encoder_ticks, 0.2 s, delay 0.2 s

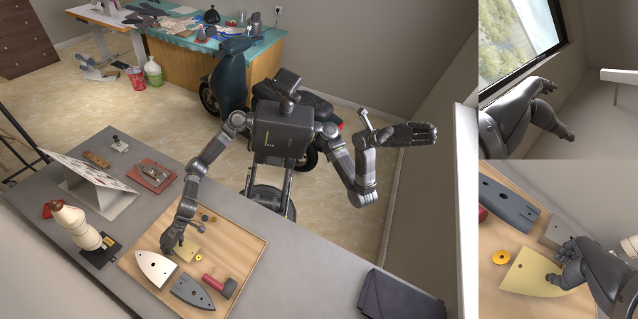R joints 51 34 -26 78 19 -83 38, 627 -381 38, -2 -5 -100, 89 -45 1, 32, tips 15 23 124, 21 70 125, 4 71 125, -13 71 121, -28 73 109. L joints 70 31 0 131 -3 -64 90, 412 310 663, 84 -32 44, 0 -81 -59, 96, tips 15 12 123, 21 -106 124, 4 -106 125, -13 -107 122, -28 -104 102. Torso joints 246. Base. Camera 986 -58 1088, -66 -11 -74, -19 98 3
2626,2434,1750,2933,2265,1108,2479,32,15,23,124,21,70,125,4,71,125,-13,71,121,-28,73,109,2843,2402,2044,3544,2016,1318,3077,96,15,12,123,21,-106,124,4,-106,125,-13,-107,122,-28,-104,102,246,0,0,2048

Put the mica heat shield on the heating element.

2598,2453,1773,3009,2322,1098,2450,70,15,1,124,21,92,125,4,92,125,-13,92,121,-27,91,108,2843,2402,2044,3544,2016,1318,3077,96,15,12,123,21,-106,124,4,-106,125,-13,-107,122,-28,-104,102,246,0,0,2048
